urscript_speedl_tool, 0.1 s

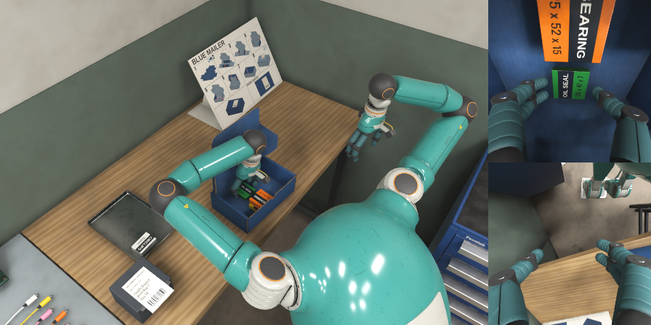R 368 875 912, 0 100 1, -80 0 -60, 81, tips 0 -50 146, 12 48 147, -12 48 147. L -5 1028 884, -13 99 11, -68 -1 -73, 66, tips 0 42 146, 12 -41 147, -12 -41 147. Base. Camera 1053, 0 72 70, 100 0 0

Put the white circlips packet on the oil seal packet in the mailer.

speedl(in_tool([0.000, 0.000, 0.000, 0.00, 0.00, 0.00]), a=5) # right
rq_move(91) # right
set_thumb([0.000, 0.000, 0.000]) # right
set_index([0.000, 0.000, 0.000]) # right
set_middle([0.000, 0.000, 0.000]) # right
speedl(in_tool([0.000, 0.000, 0.000, 0.00, 0.00, 0.00]), a=5) # left
rq_move(110) # left
set_thumb([0.000, 0.000, 0.000]) # left
set_index([0.000, 0.000, 0.000]) # left
set_middle([0.000, 0.000, 0.000]) # left
set_base([0.000, 0.000, 0.00])
